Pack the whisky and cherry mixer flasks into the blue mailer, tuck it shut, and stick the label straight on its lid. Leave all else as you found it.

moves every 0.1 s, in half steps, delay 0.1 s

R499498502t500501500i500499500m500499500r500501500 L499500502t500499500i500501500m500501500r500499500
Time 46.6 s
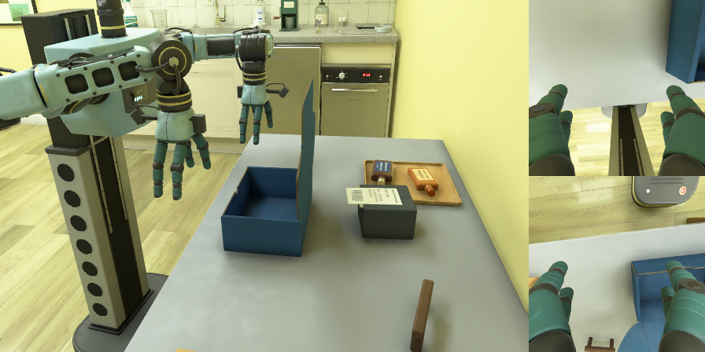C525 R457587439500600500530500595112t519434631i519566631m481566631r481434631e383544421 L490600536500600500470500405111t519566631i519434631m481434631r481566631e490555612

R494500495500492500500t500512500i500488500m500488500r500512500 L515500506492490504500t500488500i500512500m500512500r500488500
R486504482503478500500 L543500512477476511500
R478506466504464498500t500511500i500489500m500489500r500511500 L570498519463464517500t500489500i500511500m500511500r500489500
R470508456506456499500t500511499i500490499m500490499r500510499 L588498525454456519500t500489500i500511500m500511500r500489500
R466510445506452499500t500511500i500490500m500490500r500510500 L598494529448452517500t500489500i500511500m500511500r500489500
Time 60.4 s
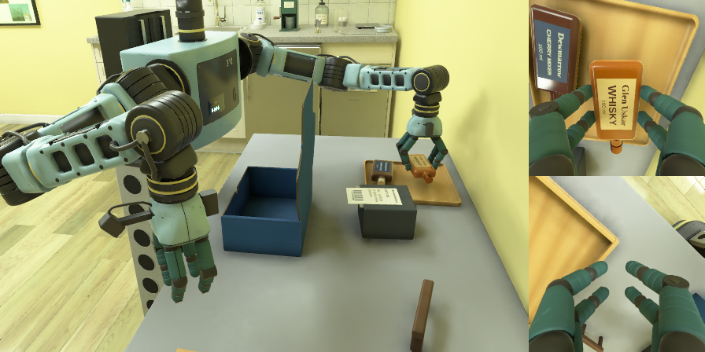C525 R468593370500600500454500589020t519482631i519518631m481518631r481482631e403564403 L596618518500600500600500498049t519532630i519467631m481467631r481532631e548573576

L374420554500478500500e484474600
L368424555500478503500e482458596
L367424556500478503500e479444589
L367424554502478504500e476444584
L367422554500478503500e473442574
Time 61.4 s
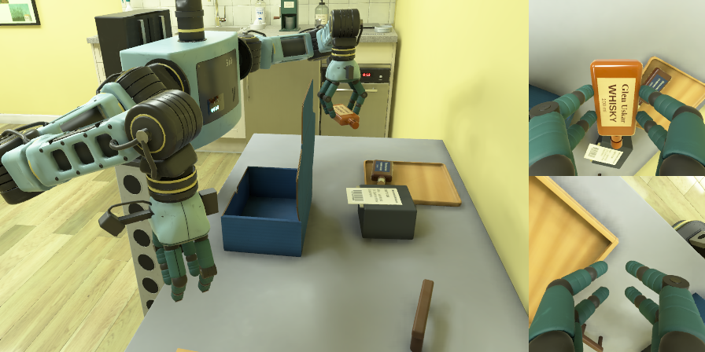C525 R468593370500600500454500589020t519482631i519518631m481518631r481482631e404564403 L547587536501600499597499526049t519532630i519467631m481467631r481532631e540556609

L357434502500470503500e509446477
L355446481500466503500
L361466453500460503500
L370488427500456503500
L383510407500454503500
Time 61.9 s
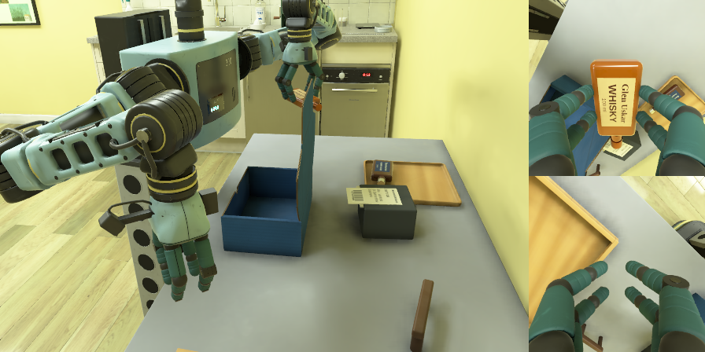C525 R468593370500600500454500589020t519482631i519518631m481518631r481482631e403563403 L517575533502600500587499549049t519532630i519467631m481467631r481532631e542545603

L396530392500454503500e531450336
L410546382499456504500e513460333
L421556378498456503500e499474338
L431564375496458502500e486484346
L442570373497458500500e477500352
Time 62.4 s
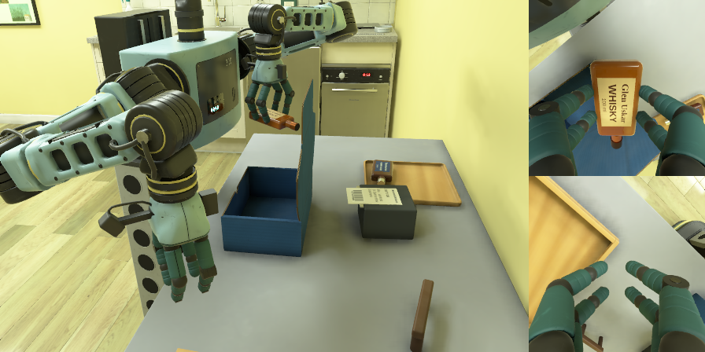C525 R468593370500600500454500589020t519482631i519518631m481518631r481482631e403563403 L498582511501600501568499573049t519532630i519467631m481467631r481532631e548536571

L447576372497460500500e471518360
L453580371497462500500e464530367
L459576380496464499500
L464566397496470499500
L473548426496476499500
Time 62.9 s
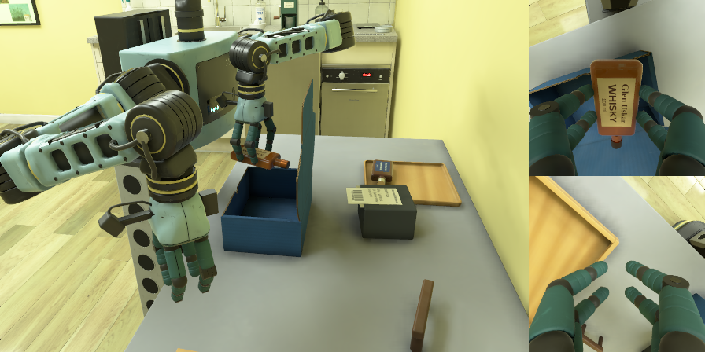C525 R468593370500600500454500589020t519482631i519518631m481518631r481482631e403563403 L488597486500600502546498589049t519532630i519467631m481467631r481532631e542538542

L482528457
hold
L496502495
hold
hold
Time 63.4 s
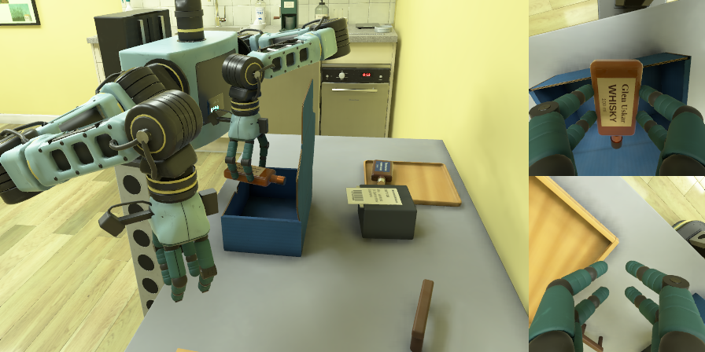C525 R468593370500600500454500589020t519482631i519518631m481518631r481482631e403563403 L486602478500600501539499592049t519532630i519467631m481467631r481532631e537541534

hold
hold
B498497504
B492486515
B485472530
B480460543
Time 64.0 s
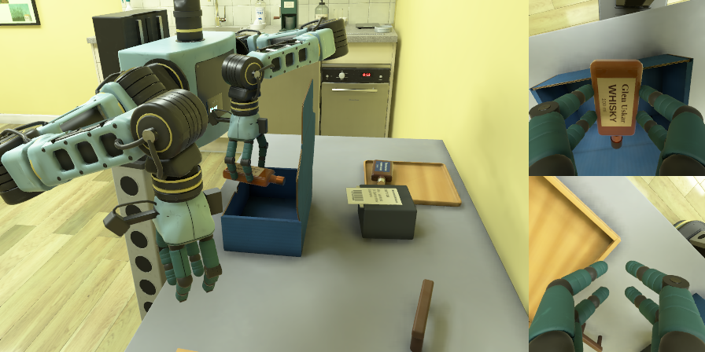C525 R470593369499600500452500587020t519482631i519518631m481518631r481482631e403563401 L485602477500600500536500593049t519532630i519467631m481467631r481532631e535541534

B477454550
B477454550
B480461543
B486472531
B493487515
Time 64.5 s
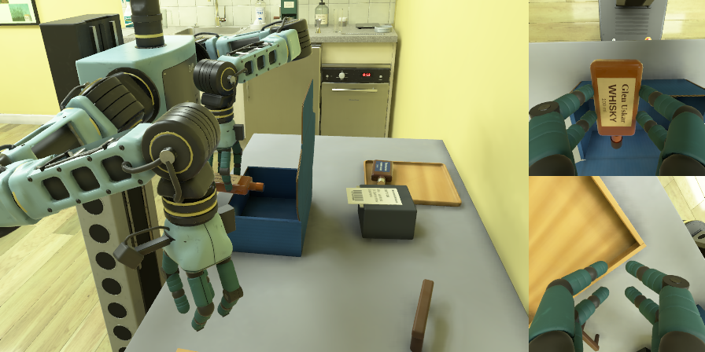C525 R476594357500600500438500578020t519482631i519518631m481518631r481482631e406563379 L472602466501600501520499598049t519532630i519467631m481467631r481532631e514541532

hold
hold
hold
hold
L495498496
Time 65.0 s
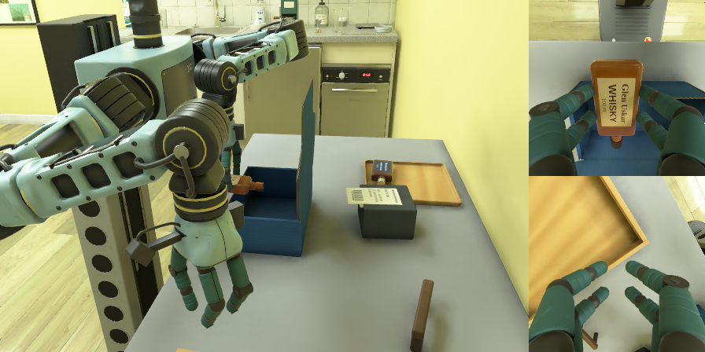C525 R478593358500600500437500577020t519482631i519518631m481518631r481482631e407563376 L473602467500600500519500598049t519532630i519467631m481467631r481532631e511541532

hold
hold
hold
hold
hold
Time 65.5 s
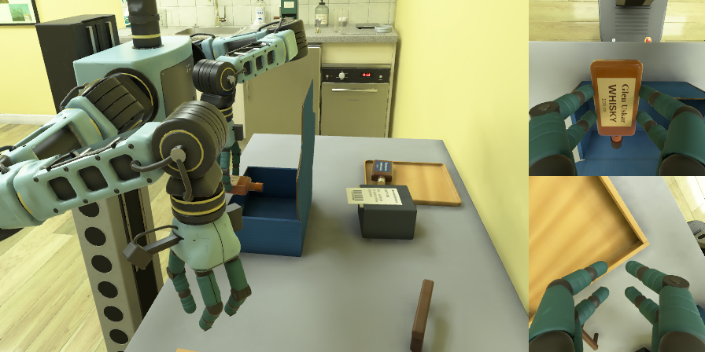C525 R477593357500600500437500577020t519482631i519518631m481518631r481482631e407563376 L472602467500600500519500598049t519532630i519467631m481467631r481532631e511541532

L530502497
L563506492
L599514486
L616524483
L593560489
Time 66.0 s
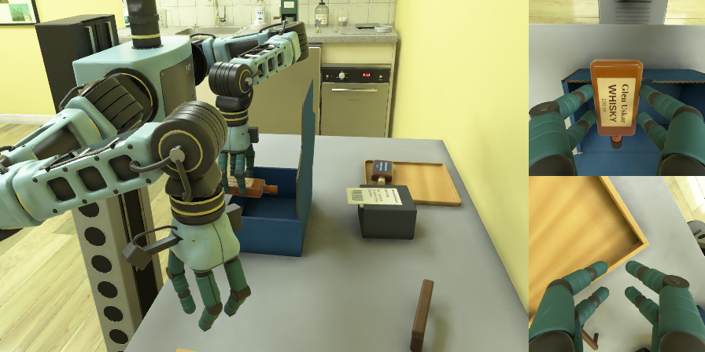C525 R477593357500600500437500577020t519482631i519518631m481518631r481482631e407563376 L480603465500600500519500598049t519532630i519467631m481467631r481532631e512542534

L556596494e506546499
L521612498e501548488
L504606501e500544490
L499586502e498540489
L498568503e499530492
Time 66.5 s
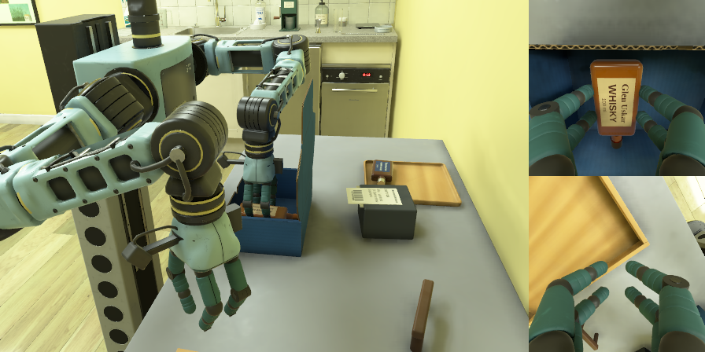C525 R477593357500600500437500577020t519482631i519518631m481518631r481482631e407563376 L492622463500600501519499598049t519532630i519467631m481467631r481532631e513551535

L498542503
hold
hold
hold
hold
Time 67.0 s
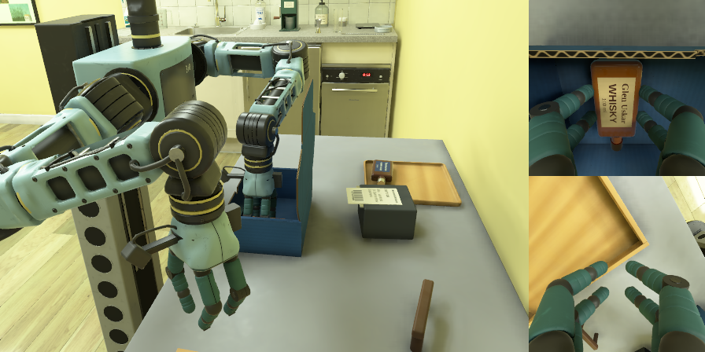C525 R477593357500600500437500577020t519482631i519518631m481518631r481482631e407563376 L492628463501600500519500598049t519532630i519467631m481467631r481532631e513554534

L500504503t500487498i500522495m500521495r500479495
Lt499500500i500499500m500499500r500499500
Lt500502500i500498500m500498500r500502500
Lt500504500i500496500m500496500r500504500
Lt500507500i500493500m500494500r500507500
Lt500507500m500493500r500507500
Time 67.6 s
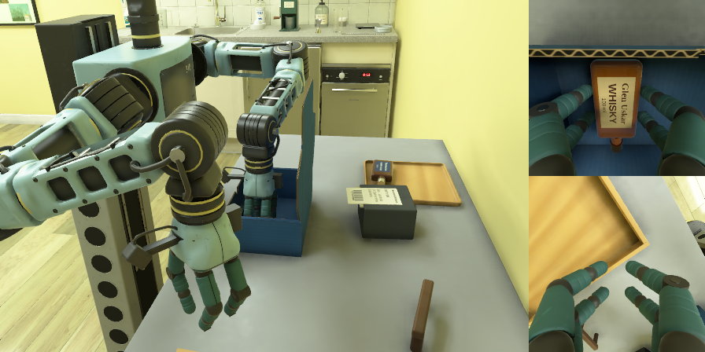C525 R477593357500600500437500577020t519482631i519518631m481518631r481482631e407563376 L492629463501600500519500598055t518535631i519464631m481464631r481535631e513555534

Lt500504500i500496500m500496500r500505500
Li500499500r500502500
L499478502
L499444502
L499402504
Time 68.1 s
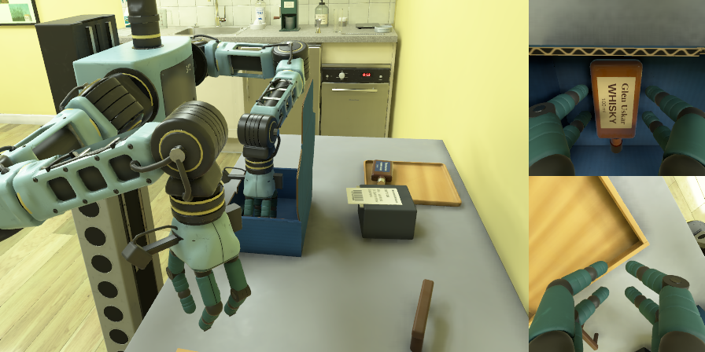C525 R477593357500600500437500577020t519482631i519518631m481518631r481482631e407563376 L492629463500600500519500598066t518541631i519459631m481459631r481541631e513554534

L499370512
L502372541500508500500
L508404588500522500500e515452585
L515438628500532500500
L523462655502540501500
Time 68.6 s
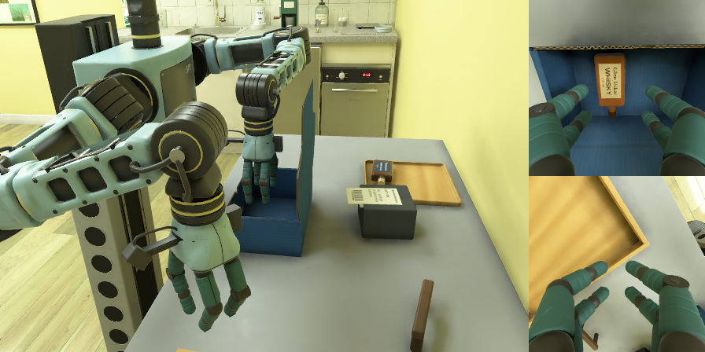C525 R477593357500600500437500577020t519482631i519518631m481518631r481482631e407563376 L493607468501600500523500597066t518541631i519459631m481459631r481541631e515545542

L531474664502544501500
L538480664503548500500
L549484660503550500500e465504670
L561486657504554501500
L576490647504558501500
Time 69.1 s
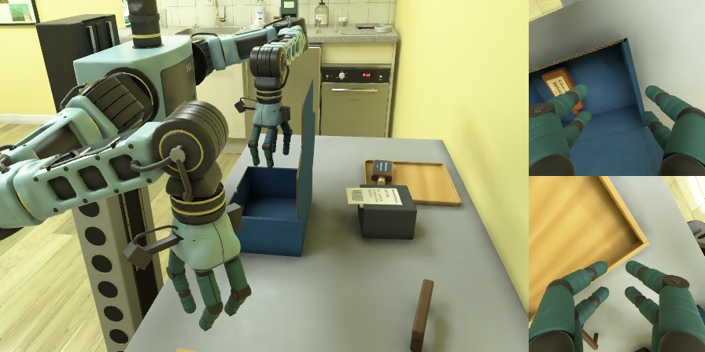C525 R477593357500600500437500577020t519482631i519518631m481518631r481482631e407563376 L500601499501600498551501586066t518541631i519459631m481459631r481541631e514544575

L592492639504562501500
L609498625503566500500
L627502608503570500500
L639508587503572500500
L650512566503574500500e500506500
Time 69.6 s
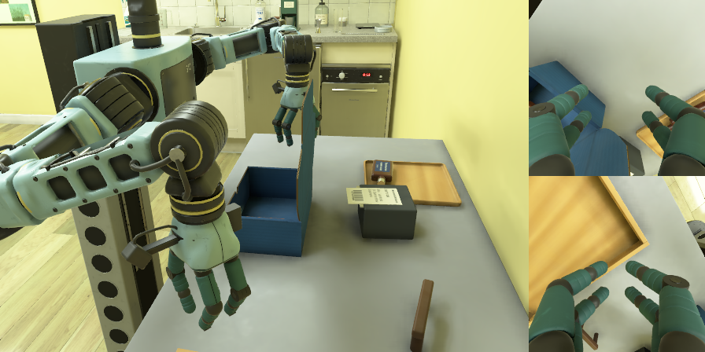C525 R477593357500600500437500577020t519482631i519518631m481518631r481482631e407563376 L519600525500600499582501557066t518541631i519459631m481459631r481541631e502548600

L659516544501576498500
L664520523501574498500
L665524505500574497500
L663526488500570497500
L650526478501566496500e554506393
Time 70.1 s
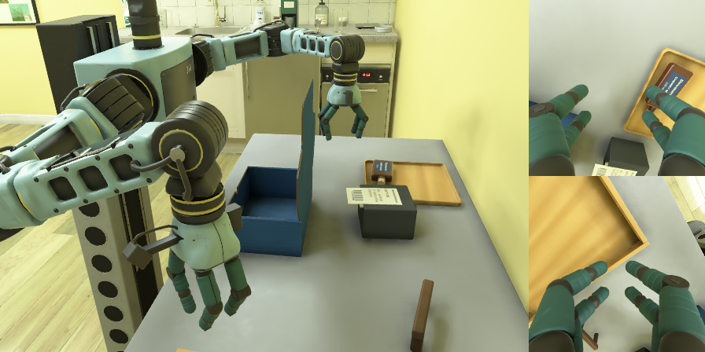C525 R477593357500600500437500577020t519482631i519518631m481518631r481482631e407563376 L551603533498600500600502509066t518541631i519459631m481459631r481541631e506550595

L629524476501556496500
L594518480501542496500
L555510489
hold
hold
